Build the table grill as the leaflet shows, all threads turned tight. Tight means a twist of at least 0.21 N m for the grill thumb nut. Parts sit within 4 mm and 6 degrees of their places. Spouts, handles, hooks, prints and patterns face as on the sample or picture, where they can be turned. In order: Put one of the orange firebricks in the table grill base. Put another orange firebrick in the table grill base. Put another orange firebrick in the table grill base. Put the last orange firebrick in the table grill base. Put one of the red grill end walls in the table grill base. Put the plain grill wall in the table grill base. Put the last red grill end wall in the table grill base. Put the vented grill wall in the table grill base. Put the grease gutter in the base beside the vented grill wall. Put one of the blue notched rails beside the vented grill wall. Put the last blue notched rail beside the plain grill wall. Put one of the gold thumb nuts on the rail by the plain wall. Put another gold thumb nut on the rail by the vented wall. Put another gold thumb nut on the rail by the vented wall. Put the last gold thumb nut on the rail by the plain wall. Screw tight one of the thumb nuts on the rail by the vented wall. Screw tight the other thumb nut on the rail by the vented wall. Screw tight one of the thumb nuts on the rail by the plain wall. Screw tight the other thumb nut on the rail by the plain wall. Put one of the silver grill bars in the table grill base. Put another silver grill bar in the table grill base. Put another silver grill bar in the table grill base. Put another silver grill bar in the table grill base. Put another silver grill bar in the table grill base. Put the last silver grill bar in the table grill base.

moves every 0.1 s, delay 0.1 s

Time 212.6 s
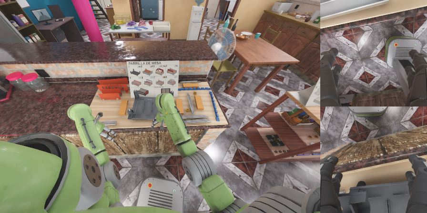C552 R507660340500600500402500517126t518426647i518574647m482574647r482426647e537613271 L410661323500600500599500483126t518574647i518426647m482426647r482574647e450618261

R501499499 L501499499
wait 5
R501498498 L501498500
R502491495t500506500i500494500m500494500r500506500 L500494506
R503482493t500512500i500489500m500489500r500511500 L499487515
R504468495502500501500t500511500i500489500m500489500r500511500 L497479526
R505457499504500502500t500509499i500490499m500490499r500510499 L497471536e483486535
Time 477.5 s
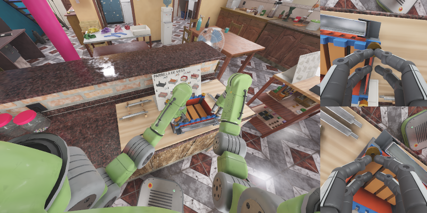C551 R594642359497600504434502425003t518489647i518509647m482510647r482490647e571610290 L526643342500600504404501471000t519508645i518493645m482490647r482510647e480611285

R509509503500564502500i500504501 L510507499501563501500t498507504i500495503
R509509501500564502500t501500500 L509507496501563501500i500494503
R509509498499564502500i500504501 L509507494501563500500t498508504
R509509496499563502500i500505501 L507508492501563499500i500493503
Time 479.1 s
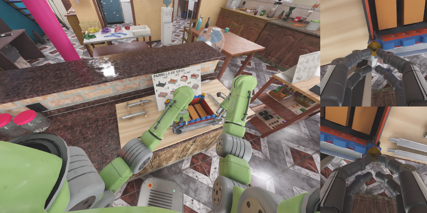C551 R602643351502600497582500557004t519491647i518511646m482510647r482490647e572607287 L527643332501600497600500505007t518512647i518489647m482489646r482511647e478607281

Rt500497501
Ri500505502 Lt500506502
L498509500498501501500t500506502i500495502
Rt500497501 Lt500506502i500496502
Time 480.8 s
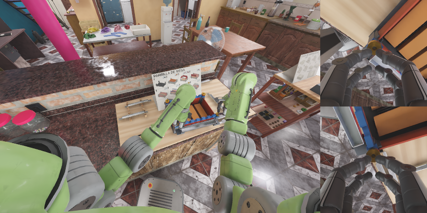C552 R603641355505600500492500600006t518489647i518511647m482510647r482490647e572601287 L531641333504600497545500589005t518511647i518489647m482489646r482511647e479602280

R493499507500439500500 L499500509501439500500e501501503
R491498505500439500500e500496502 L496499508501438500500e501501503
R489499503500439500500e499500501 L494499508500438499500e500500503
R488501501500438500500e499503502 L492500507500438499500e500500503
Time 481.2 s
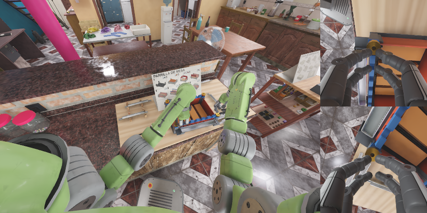C552 R601641359503600504418500557005t518489647i518511647m482510647r482490647e571601287 L531642338504600502460500592005t518511647i518489646m482489646r482511647e479602281

R488499500501438500500e499502502 L491499506500438500500e500500503
R488499498501438500500e499503500 L490500504500439500500e500500502
R489499495500438500500e499503500 L489500502500439500500e499500501
R490500492500438500500e499502501 L488500499500438500500e498501500
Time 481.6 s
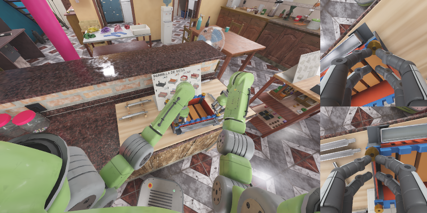C552 R596641359498600505404500472005t518489647i518511647m482510647r482490647e571601287 L528642341501600505404500526005t518511647i518489646m482489646r482511647e479602282

R492499491500439500500e500502500 L488500497500438500500e498500500
R494499490500438500500e500502501 L489499495500438500500e498499499
R495500489500438500500e500502501 L490499493500438500500e498499499
R498500488500438500500e500503500 L492500491500438500500e498499498
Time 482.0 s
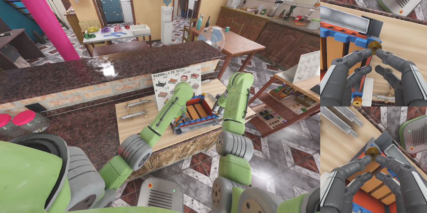C552 R593641357495600502451500413005t518489647i518511647m482510647r482490647e570602286 L524642341498600504413500451005t518511647i518489646m482489646r482511647e478602281

R501499488501438500500e500503500 L494500489500438500500e498499498
R503499489501438500500e501503499 L496499489500438500500e499499498
R505499490500438500500 L498499489500439500500
R507500491500438500500 L501500489500438500500e499498499
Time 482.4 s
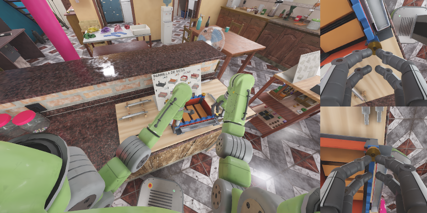C552 R594641352495600498547501412005t518489647i518511647m482510647r482490647e570604285 L521642336495600500494500400005t518511647i518489646m482489646r482511647e477601280

R507499493500440500500e501493498 L503500489500440500500e500500499
R507501496500450500500e501500501 L503502491500450500500e500501499
R505503498500464500500 L503504494500463500500
R502506499500480500500 L501506497500479500500
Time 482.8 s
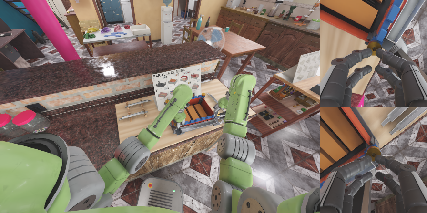C552 R597642349498600495597500475005t518489647i518511647m482510647r482490647e570602284 L522642333496600496569500428005t518511647i518489646m482489646r482511647e476601279

R500508499500495500500 L499508499500494500500
R497508499500512500500e500504501 L497509501500512500500e501511502
R494508500499527500500e500503500 L495508504499527501500e502513503
R492508502498543500500 L494508507499543501500t500502501
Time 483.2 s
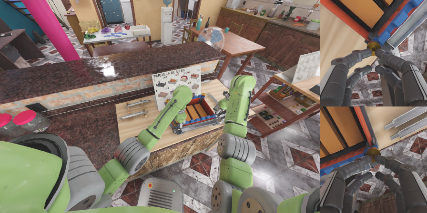C551 R598642350499600496599500486005t518490646i518510646m482510647r482490647e571601284 L523643333498600497577500437004t519509646i518489646m482489646r482511647e476601279

R491508504498555501500t500500501i500501501 L494508509499556502500i500500501
R491508506498561501500e500509503 L496508511499562502500i500500501e503509505
R492508507498563501500e499495500 L498508511500563502500e504507505
R494508508498564501500e498492500 L500508511500563502500e503505504
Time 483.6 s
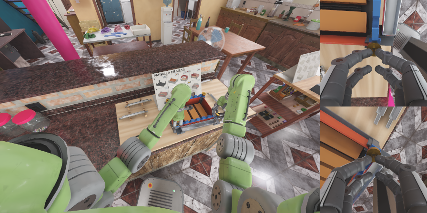C551 R595641352497600498567501425004t518490646i518510646m482510647r482490647e570602285 L522642336497600500517500401003t519510646i518490646m482489646r482511647e477604281

R496508509499564501500e500502503 L502508510500563502500t499502501e503502503
R499508509499563501500e501508504 L505508509500563502500i500498502e503501503
R501508509499563502500e501505503 L507508507501563502500t499502502e504505502
R504508508499564502500i500502502e501501502 L508508505501563502500e504506501
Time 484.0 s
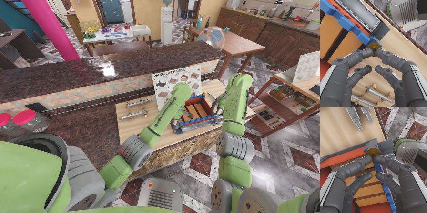C551 R593642356496600502484502401004t518489647i518509646m482510647r482490647e570601286 L523642340498600503434501425003t519510646i518491646m482489646r482511647e478604283

R505508507499564502500e501500501 L509509503501563502500t499502502i500497502e503506501
R507508505499563502500i500503502e501500501 L510509501501563501500e502506500
R508508504499563502500i500504502e502501500 L510509499501563501500i500496502e502507499
R509508502500564502500i500505502 L509509496501563501500
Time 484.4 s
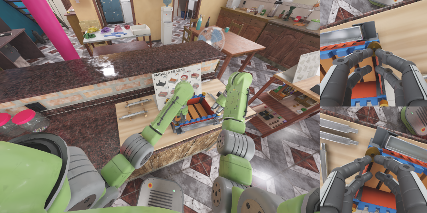C551 R596641360499600505413502450003t518489647i518508646m482510647r482490647e571600288 L527641342501600504400501504003t519510646i518491646m482489646r482511647e480603284

R510508499500564502500t501500501e502508500 L508509494501563500500t499503502e500509497
R509508496500564502500t502500501i500506502e502505499 L507509492501563500500e498507496
R508509494500564502500 L505509491501563500500i500496502e498505495
R507509492500563501500i500506502e501509499 L503509489501563499500t499504502i500496502e497506495
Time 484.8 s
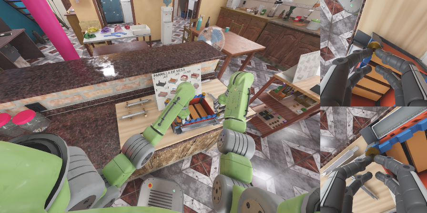C551 R600642360503600505407501537002t517491646i518509646m482510647r482490647e572600288 L531642340504600502440500580003t519509646i518490646m482489646r482511647e481604284

R506508491500563501500i500507502e500506498 L501509489500563499500i500495502e496506495
R503508490500564501500t502496501e500503496 L498509489499563499500e496506495
R501508489500564500500 L495509489499564500500t498505502e496506496
R499508489500563500500t502495502 L492509491499564500500e495504495
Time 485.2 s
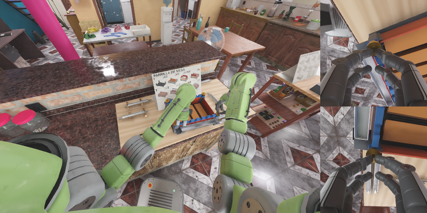C551 R603642357505600502470500595001t518492646i518510646m482510647r482490647e572601288 L532642336505600499524500597002t519509646i518490646m482489646r482511647e480604282

R497508489499563500500t501495502i500507503e498507495 L491509492499563500500t498506502i500495502e495506496
R495508490499563500500e497502495 L490509494499563500500e495507497
R493508491499562499500t500495502e497503494 L489509497498562500500i500494502
R492508493499552500500e497507496 L490509499498552500500t499506502
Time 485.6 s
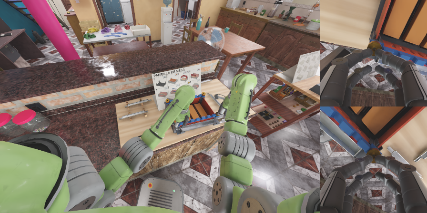C551 R603642353504600498555500584004t519490646i518510646m482510647r482490647e572603287 L529642332502600497591500542004t518510646i518490646m482489646r482511647e479605281

R494508496498538500500t501496502e498508498 L492509500498539500500
R497508497498521500500t501495502e499506499 L495509499498522501500
R499508498498509500500e499504499 L498509500498509501500
R499508499i500505503e499504499
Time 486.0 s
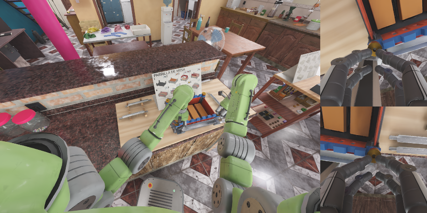C551 R601641351502600497590500543006t519490646i518511646m482510647r482490647e572603286 L526641332500600497599499488005t518511646i518489646m482489646r482511647e478605281

Rt500496502e499504500
hold
R499507499t500493502i500509503m500503500r500497500 L499508499t500509502i500492502m500497500r500503499
R499502499t500486502i500516502m500509500r500491500 L499503499t500516502i500486502m500491500r500509500
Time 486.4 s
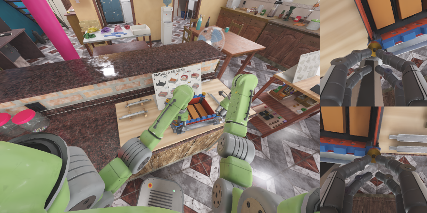C551 R601641351502600497591500541006t519489647i518511647m482511647r482489647e572603286 L526641332500600497599499486006t518511646i518489646m482489646r482511647e478605281

R500498499498500500500t499480501i500522502m500513500r500487500 L500497499498498501500t500522501i500479502m500488500r500512500
R501497500499496499500t499492499i500523501m500510500r500490500 L503497499498485500500t500522501i500479501m500490500
R501497500500491500500t500500498i500511500 L506497499500468500500t501504499i500494499
R500498499501485500500t500504499i500497499 L507499499500453500500t501494499i500504499
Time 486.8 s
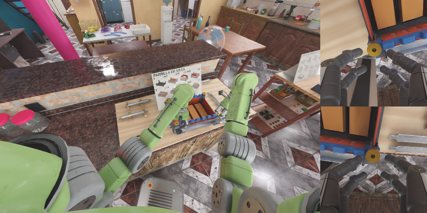C552 R601640350502600495589500545042t518473647i518531648m482522647r482478647e571602284 L526641331500600495600500501047t518533647i518470648m482478646r482522647e477603279

R501498499501480500500i500492499 L507498500501445500500t500491499i500507499r500501500
R501499501500477500500e500493500 L507499503501441500500e503498503
R501499502500477500500 L506500506500440500500e504501505
R501500503500477500500 L504501508500440500500i500501500e504502505
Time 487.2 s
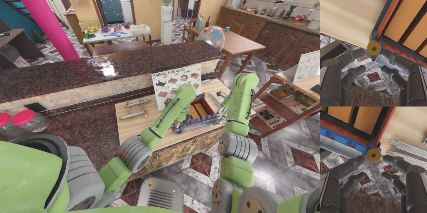C552 R602640351503600497573500569033t518476647i518525647m482523647r482477647e571601285 L530641332503600497569500573032t518524646i518476646m482477646r482523647e478601280

R501501503500477500500 L503500509500440500500e503500505
R501500503501477501500 L501500509500440501500e503500506
R500499502501476501500e501500501 L499499509501439501500e503498505
R500499502501476500500 L496500508501440501500e501499505
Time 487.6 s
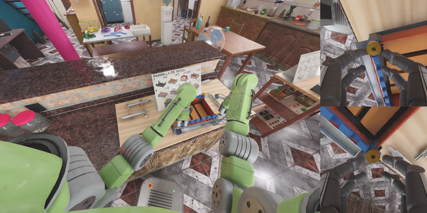C552 R602642352503600498546500589032t518476647i518524647m482523647r482477647e571599284 L531642336503600500489501599031t518524646i518476646m482477646r482523647e479602281

R499499502500477500500e500501502 L494499507500440500500e500498504
R499499503500477500500 L492500506500440500500e499499504
R499499503500477500500e501499503 L491500505500440500500e499498503
R499499503500477501500 L490500504500439500500e498501502
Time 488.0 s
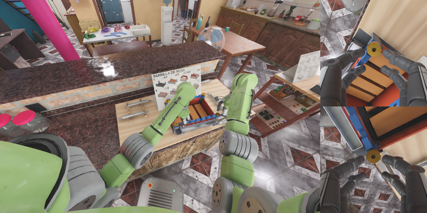C552 R603642354503600499517500599032t518476647i518524647m482523647r482477647e572599285 L529642340502600502424500564031t518524646i518476646m482477646r482523647e480601282

R498500503500477501500e502499503 L489500501500439500500e497502501
R498500503500476500500 L489499499499440500500e497503500
R498499502500476500500e500499503 L489499497499440499500e496501499
R497499502500477500500 L490500494500439499500e496502498
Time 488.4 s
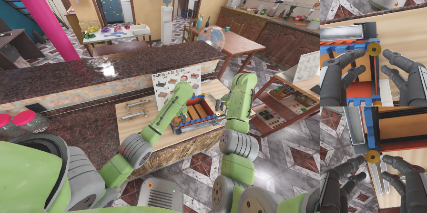C552 R603642356502600500478500598032t518476647i518524647m482523647r482477647e572599286 L525642341499600502404500472031t518524646i518476646m482477646r482523647e478602282

R497499502500477501500e500500502 L491500493500439500500e496503497
R497499502500477501500e501501503 L493499492499440500500e497502497
R497499502500477500500 L495500491499440499500e497502496
R497499502500477500500 L497500490500440500500e497504496
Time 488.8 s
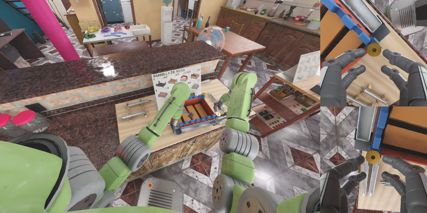C552 R602642357501600501447500585032t518476647i518524647m482523647r482477647e572598287 L522642338499600500460500408031t518524646i518476646m482477646r482523647e476602281

R496499502500476500500 L498500489500439500500e498505496
R496499501500476500500e500498502 L500500489500439499500e499504496
R496499501500478500500e500501502 L502500490500441499500e499500496
R497500500499482501500 L504499492500448500500e501499498
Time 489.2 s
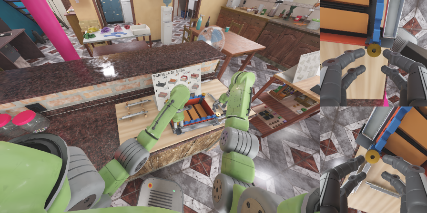C552 R601642358501600501424500565032t518476647i518524647m482523647r482477647e572597287 L522642334500600500535500406031t518524646i518476646m482477646r482523647e475604278

R497499500499487501500 L504500494500457500500
R498500499500493500500 L502500497500474500500
hold
hold
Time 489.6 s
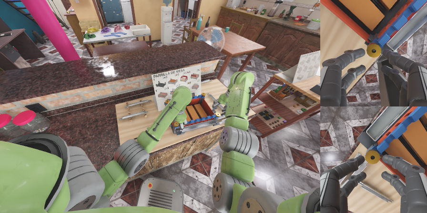C552 R600643358500600500412500548032t518476647i518524647m482523647r482477647e572596288 L524643332500600499583500444031t518524646i518476646m482477646r482523647e475603277

hold
hold
hold
R500503499 L499503499501500499500
R500507499500501500500 L499507499
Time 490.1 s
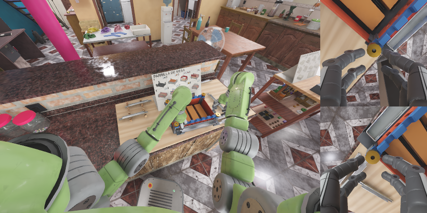C552 R600643358500600500413500549032t518476647i518524647m482523647r482477647e572597288 L524643332500600500582500443031t518524646i518476646m482477646r482523647e475603277

R500508499 L499509498
R499507499 L499507498
R499504499 L498504499
L499501499
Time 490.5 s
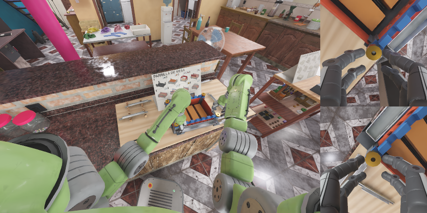C552 R600646358500600500413500549032t518476647i518524647m482523647r482477647e572598288 L524646332500600500583500444031t518524646i518476646m482477646r482523647e474605276

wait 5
R498499499
hold
hold
hold
Rt500505500i500494500m500495500r500505500 Lt500496500i500505500m500505500r500495500
hold
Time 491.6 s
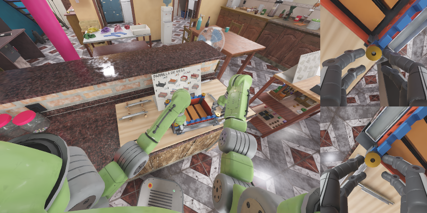C552 R600646359500600500413500549032t518476647i518524647m482523647r482477647e572599288 L524646332500600500583500443031t518524646i518476646m482477646r482523647e474606276

Rt500505500i500494500m500495500r500505500 Lt500496500i500505500r500495500
Rt500500499i500497500m500495500r500506500 Lt500501500i500499500m500505500r500495500
Ri500499499m500495500r500505500 Lm500505500r500495500
Rm500495500r500506500 Lm500505500r500495500
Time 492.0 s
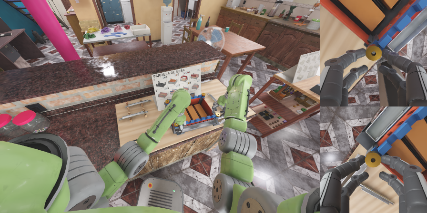C552 R600646359500600500413500549025t518479647i518520647m482518647r482483647e572599288 L524646332500600500583500444026t518521646i518479647m482482646r482518647e474606276

Rm500495500r500506500 Li500501500m500505500r500495500
Rt500500501m500495500r500506500 Li500501500m500505500r500495500
R499498498m500495500r500506500 Lm500505500r500495500
Rm500495500r500506500 Lm500505500r500495500
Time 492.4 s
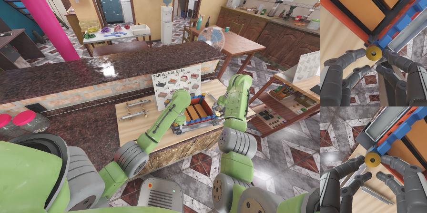C552 R600646358500600500413500549026t518478647i518520647m482512647r482489647e572599288 L524646332500600500583500444027t518522646i518478647m482488647r482512647e474606276

Rt500500499m500495500 Lm500505500r500494500
Rt500503499m500499500r500502499 Lm500505500
Rt500513496i500485495m500486493r500514492 Lt500494498i500510497m500508496r500492496
Rt500519493i500476490m500478487r500523486 Lt500483494i500525490m500522487r500478487
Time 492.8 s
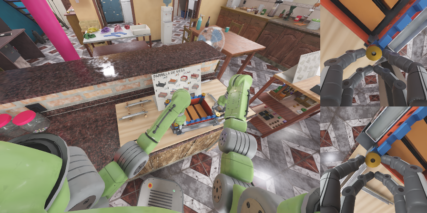C552 R600646358500600500413500549026t518478647i518520647m482508647r482494647e572599288 L524646332500600500583500444027t518522646i518479647m482493647r482507647e474606276

Rt500514495i500480492m500482490r500518490 Lt500474489i500537481m500534477r500466476
Rt500514495i500480492m500482491r500518491 Lt500474488i500539478m500535475r500464474
Rt500515494i500479491m500481490r500519490 Lt500474487m500535475
Ri500478491r500520489
R499499499500504500500t500516494m500480489 L498499499500503500500
R500499498500512500500i500477490r500521488 L498499500500508500500
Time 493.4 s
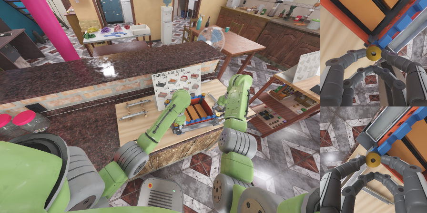C552 R600646358500600500413500550022t518480646i518519646m482506646r482496646e572599288 L524647332500600500582500443021t518518645i518481646m482495645r482505646e474606276

R501499497500518500500t500518493i500475489m500477487r500523487 L497499501500514500500
R501499497500520500500t500521491i500471486m500474484r500527483 L496499501500518500500
R501499497500521500500t501524489i500468483m500470481r500530480 L496499501500520500500
R501499497500521500500t501526487i500464481m500467478r500533477 L497499501500521500500
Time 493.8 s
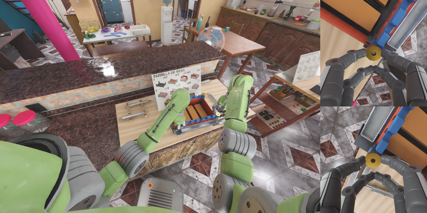C552 R601646358500600500428500569022t517480646i518518646m482506646r482496645e572600288 L523647333500600500569500428021t519518645i518481646m482495645r482505646e474606277

R501499496500521500500t501528486i500462478m500465475r500535475 L497499502500521500500
R501498496500521500500 L497499502501521500500
R501498496500521499500 L497499501501520500500
R500498497500521499500 L498499501500517500500
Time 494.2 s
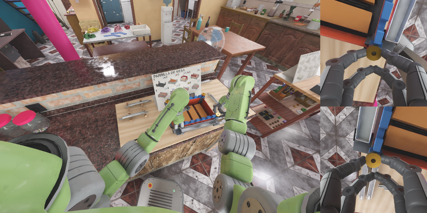C552 R602646357500600500451500587022t517481646i518519646m482506645r482497645e573602287 L522647334500600500545500411021t519519645i518481646m482495645r482505646e475608277

R500498497500516500500 L498499501500512500500
R500498498500509500500
L499499499500503499500
L499499499
